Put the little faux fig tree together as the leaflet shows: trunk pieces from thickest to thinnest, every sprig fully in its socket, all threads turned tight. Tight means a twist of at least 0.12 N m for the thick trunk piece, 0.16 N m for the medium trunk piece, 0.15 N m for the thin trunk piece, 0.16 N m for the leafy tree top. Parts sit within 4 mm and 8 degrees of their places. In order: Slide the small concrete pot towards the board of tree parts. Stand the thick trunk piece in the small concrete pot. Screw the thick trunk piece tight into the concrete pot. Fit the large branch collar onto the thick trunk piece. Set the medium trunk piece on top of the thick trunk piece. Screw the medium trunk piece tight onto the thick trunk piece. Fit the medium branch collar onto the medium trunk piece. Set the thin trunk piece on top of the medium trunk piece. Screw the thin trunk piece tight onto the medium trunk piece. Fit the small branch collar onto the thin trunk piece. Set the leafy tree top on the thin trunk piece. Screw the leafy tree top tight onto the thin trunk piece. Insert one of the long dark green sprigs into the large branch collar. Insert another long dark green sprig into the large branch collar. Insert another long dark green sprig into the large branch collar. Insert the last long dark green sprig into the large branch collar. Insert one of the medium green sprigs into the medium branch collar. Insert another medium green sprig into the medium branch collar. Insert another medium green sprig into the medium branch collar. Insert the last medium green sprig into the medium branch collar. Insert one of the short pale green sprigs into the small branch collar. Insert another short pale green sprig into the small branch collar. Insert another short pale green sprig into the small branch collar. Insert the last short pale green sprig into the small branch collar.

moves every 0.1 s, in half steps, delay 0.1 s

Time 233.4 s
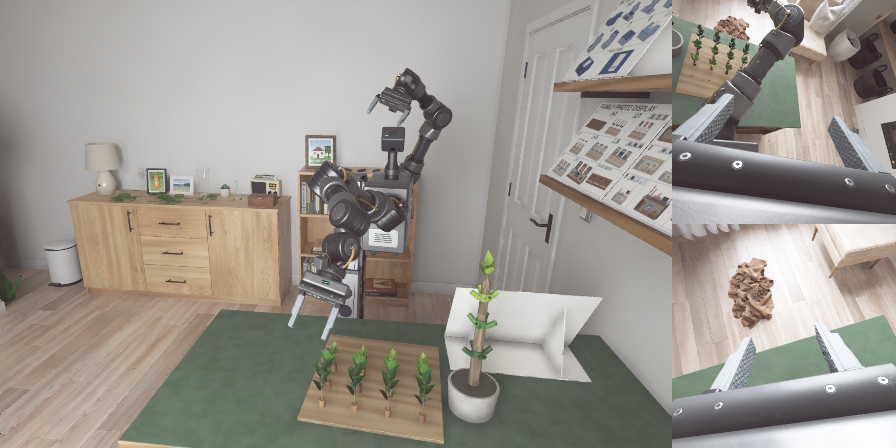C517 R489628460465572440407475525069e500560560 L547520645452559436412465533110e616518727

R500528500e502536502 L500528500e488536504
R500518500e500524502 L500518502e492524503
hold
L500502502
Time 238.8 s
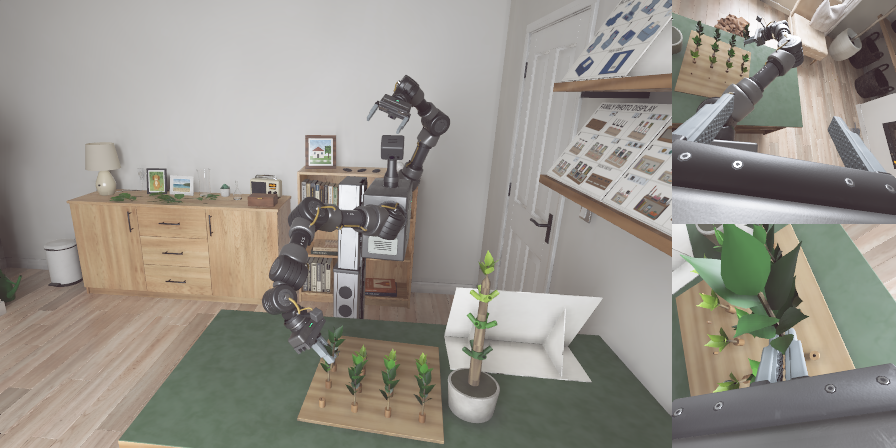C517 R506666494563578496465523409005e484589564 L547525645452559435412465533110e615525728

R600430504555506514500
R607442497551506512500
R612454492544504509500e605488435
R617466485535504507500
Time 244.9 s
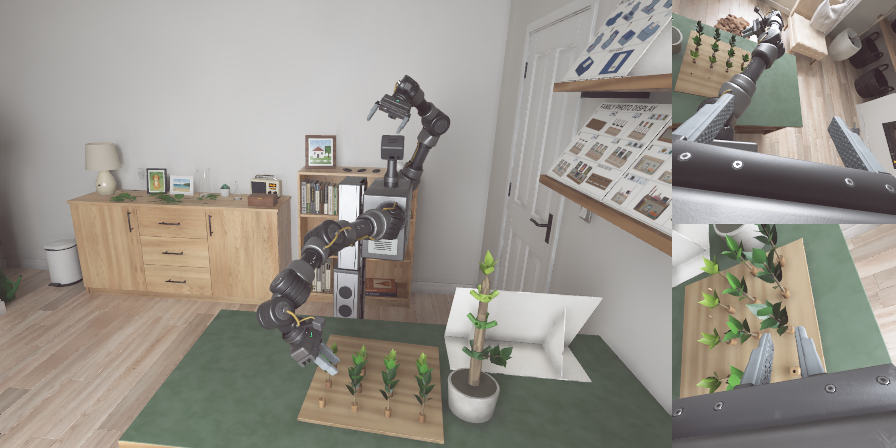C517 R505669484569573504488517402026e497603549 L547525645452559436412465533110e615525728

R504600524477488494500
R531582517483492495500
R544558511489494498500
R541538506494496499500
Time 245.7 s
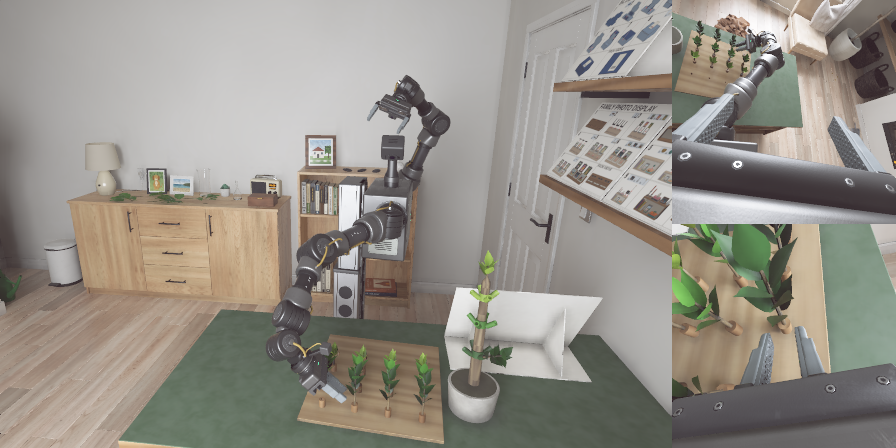C517 R512692488573569499498500400026e491615554 L547525645452559435412465533110e615525728

hold
hold
hold
R514506500
R529512502
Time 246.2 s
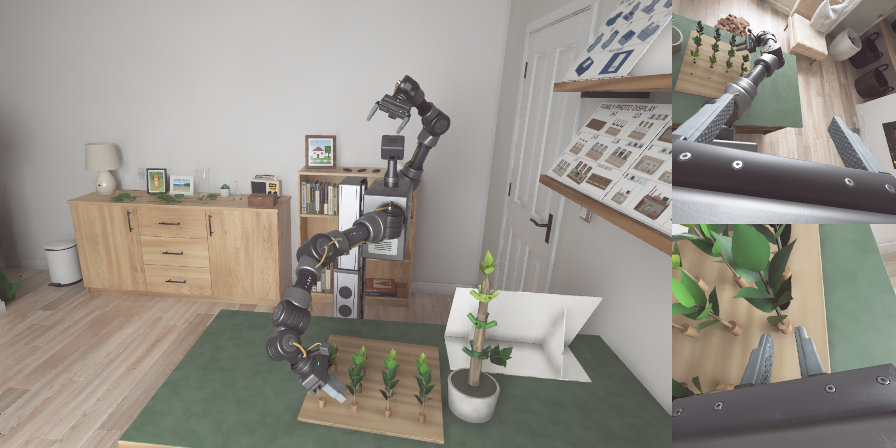C517 R512692488573569498498500400026e491615554 L547525645452559436412465533110e615525728

R536516500
R535514501
R524510500
R512504500
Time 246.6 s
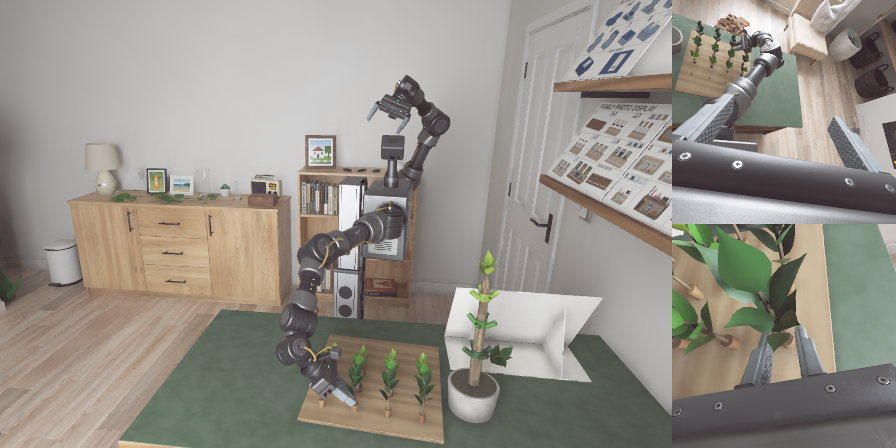C517 R519695488573569499498500400026e491615553 L548525645452559436412465533110e615525728

hold
hold
R500500500498500500474
hold
hold
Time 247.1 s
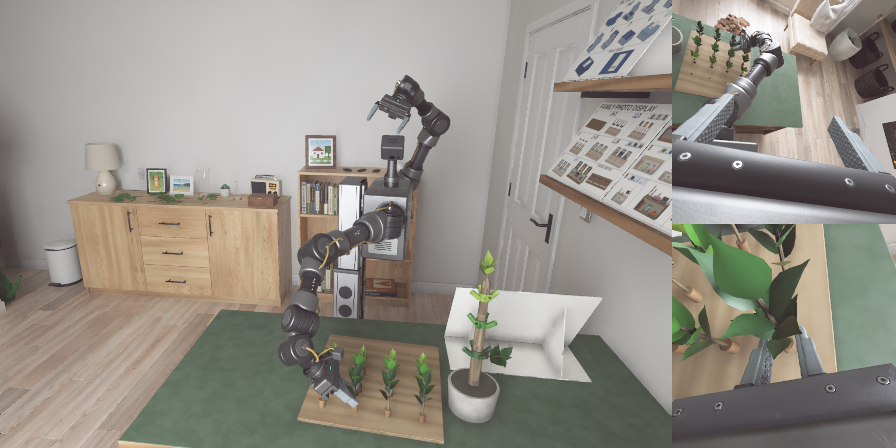C517 R520695488573569498498500400026e492615553 L547525645452559435412465533110e615525728

hold
hold
hold
hold
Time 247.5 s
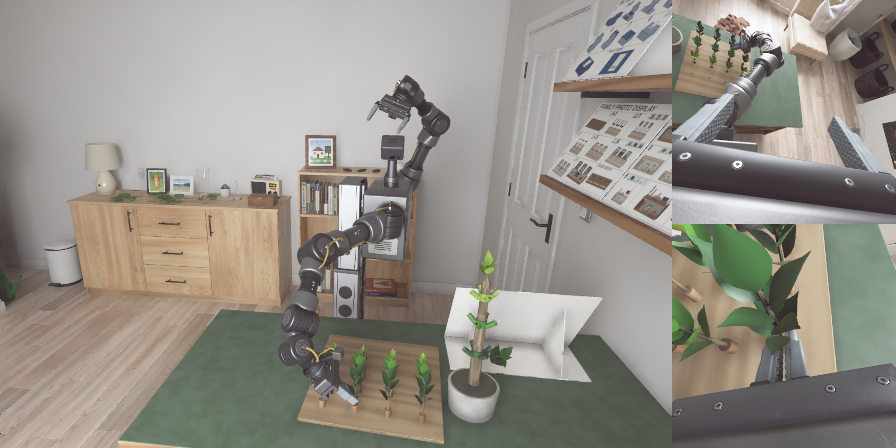C517 R520695488573569498498500400005e491615553 L547525645452559436412465533110e615525728

hold
hold
hold
R498498502
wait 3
R500478502
R500456502500500502500
R502436502501500504500
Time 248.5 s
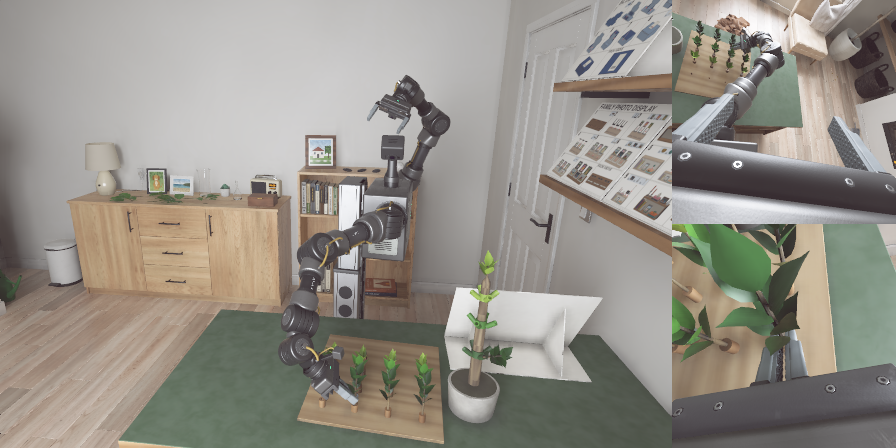C517 R520694488573569498498499400005e491613553 L547525645452559436412465533110e615525728

R507424505497502509500
R524414510493504519500e490388528
R541406518487506532500e502358536
R557408529487504543500
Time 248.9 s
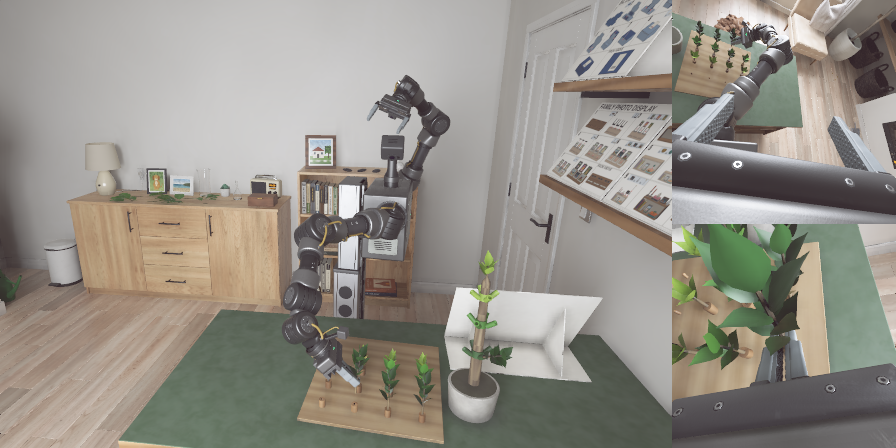C517 R521680489567574495496497400005e489596557 L547525645452559436412465533110e615525728

R569416538487504549500
R578430544490504550500
R585442549492506550500
R587454553495506547500
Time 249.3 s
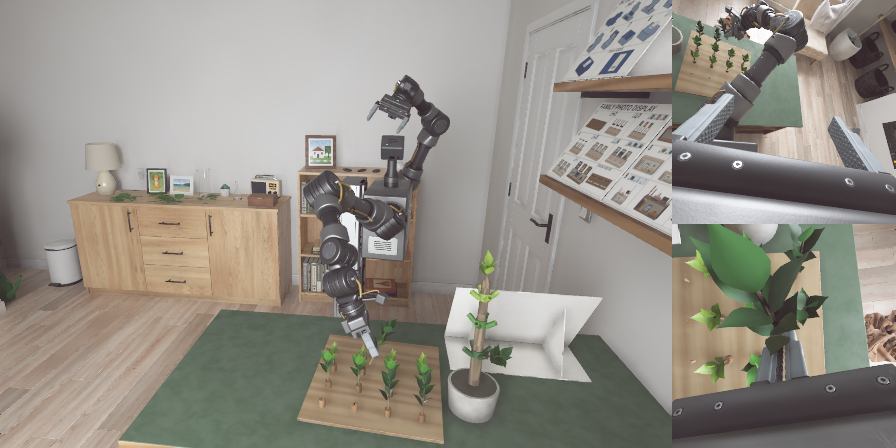C517 R535662496539591485495486401005e499565563 L547525646452559436412465533110e615525728

R592460556497506543500
R598468555496508539500e610436493
R602478553497510533500e590470482
R607486548496512525500e567504463
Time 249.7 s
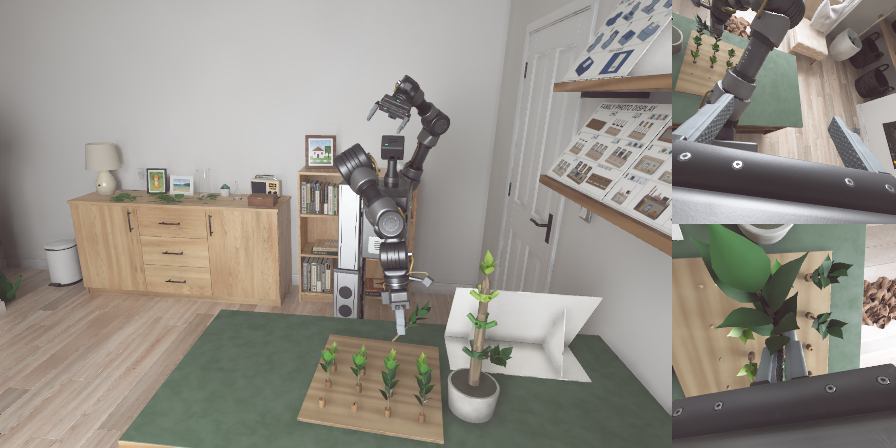C517 R553654507508598480495481402005e521547564 L547525645452559435412465533110e615525728

R610490541493514519500e568520455
R614492529490516512500
R620496515487518506500
R626498500482520501500e620506477
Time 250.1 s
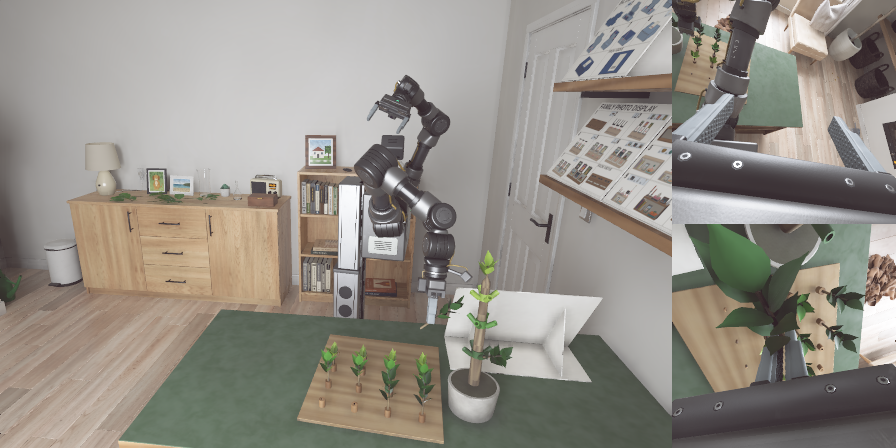C517 R575652515491597476489475404005e537548556 L547525645452559436412465533110e615525728

R625498486475522496500e612520478
R620496467470524491500e614520488
R615494449464526490500e614528490
R605492437462526490500e608540489
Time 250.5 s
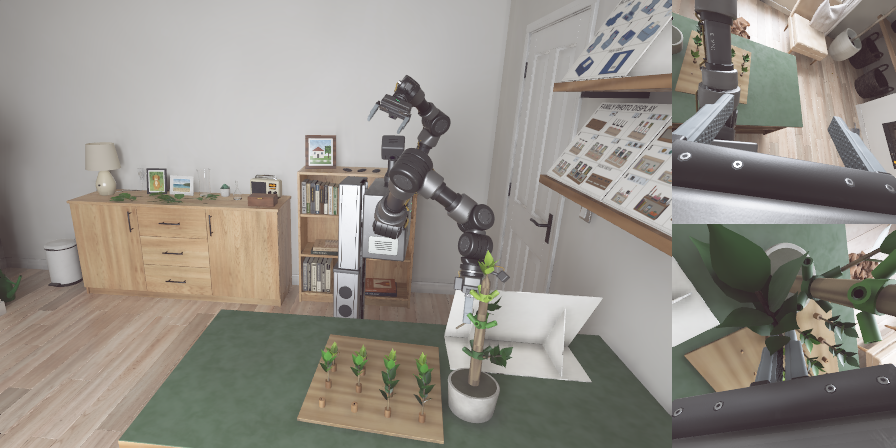C517 R600651513487592462473460412005e562551552 L548525646452559435412465533110e615525728

R588494431460526490500e600546492
R555500437465522495500e585536501
R522508450473516498500
R505506471484508501500
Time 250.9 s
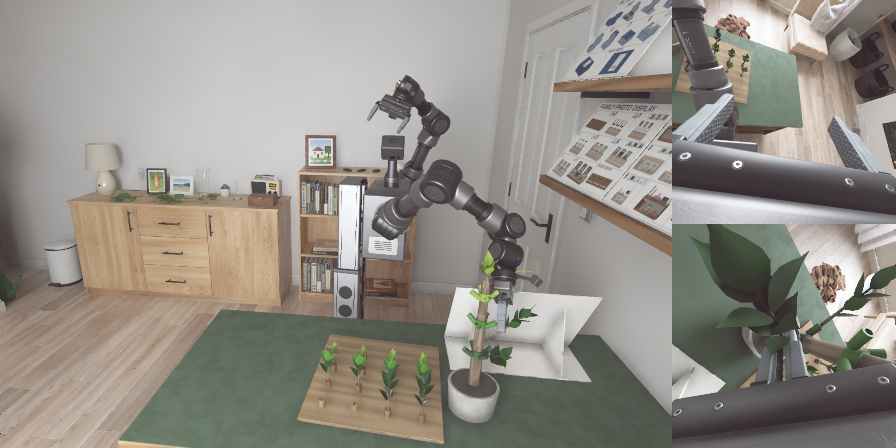C517 R618651500483580443456442431005e582559551 L548525645452559435412465533110e615525728

hold
R498496498
hold
hold
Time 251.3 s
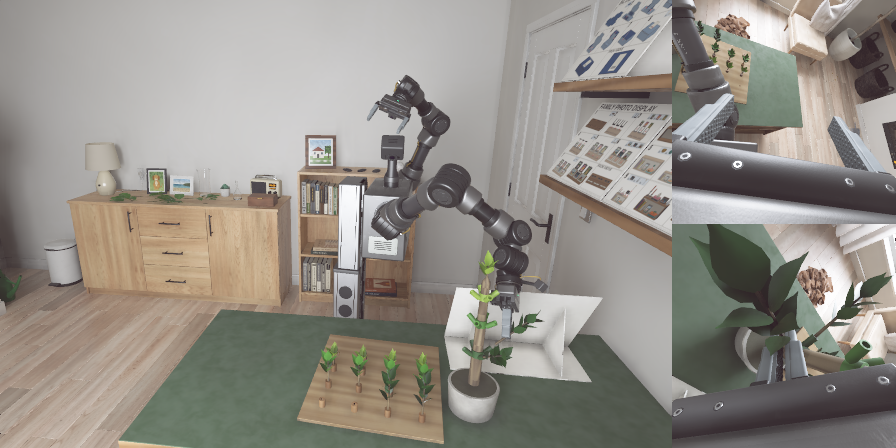C517 R618652496480576438454437437005e587561551 L547525645452559435412465533110e615525728

R496502499
R491506495
R485510496
R484512499
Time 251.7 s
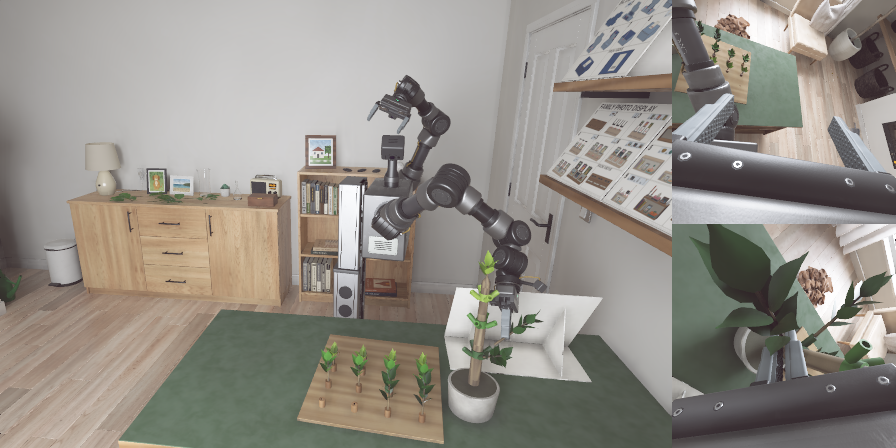C517 R618652496480576438454437437005e586561551 L548525645452559435412465533110e615525728

R480516499
R477518498
R477518498
R482514499500502500500
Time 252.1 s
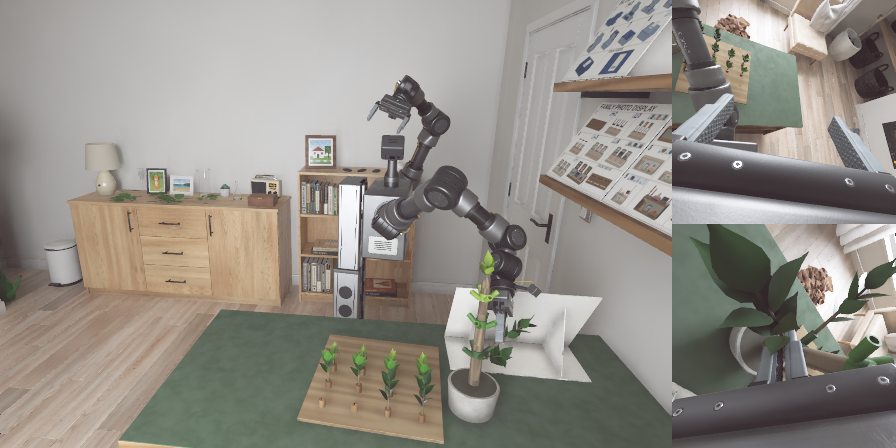C517 R614655495481576438454437437005e583562549 L548525645452559435412465533110e615525728

R490508500
R496502501
hold
hold
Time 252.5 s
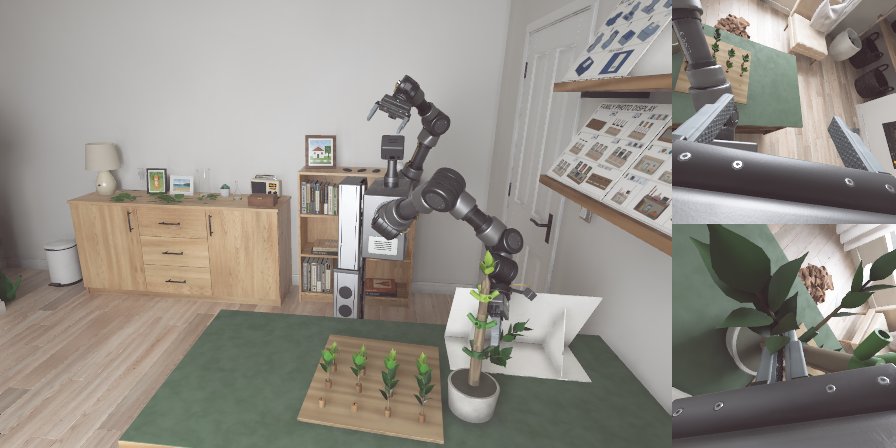C517 R611657495480576438454437438005e582563548 L547525645452559435412465533110e615525728

hold
hold
R498500500500500500515
hold
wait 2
